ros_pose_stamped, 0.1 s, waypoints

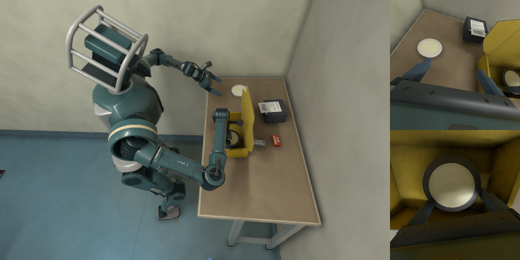R 443 -90 37, 10 0 -99, 5 -100 0, 109. L 493 198 145, 77 -20 -61, -25 -97 1, 110. Base. Camera 225 -693 965, 7 60 -79, 98 -20 -7
right_pose: {position: {x: 0.4433, y: -0.0901, z: 0.0371}, orientation: {x: 0.998, y: 0.026, z: 0.051, w: 0.001}}
right_gripper: {position: 0.1091}
left_pose: {position: {x: 0.4933, y: 0.1985, z: 0.1452}, orientation: {x: 0.890, y: -0.110, z: 0.437, w: 0.060}}
left_gripper: {position: 0.1100}
base: {forward: 0.0000, left: 0.0000, turn_left: 0.000}

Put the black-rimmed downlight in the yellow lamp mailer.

right_pose: {position: {x: 0.4442, y: -0.0907, z: 0.0258}, orientation: {x: 0.998, y: 0.026, z: 0.053, w: 0.000}}
right_gripper: {position: 0.1020}
left_pose: {position: {x: 0.4932, y: 0.1984, z: 0.1453}, orientation: {x: 0.890, y: -0.110, z: 0.438, w: 0.060}}
base: {forward: 0.0002, left: -0.0001, turn_left: 0.000}
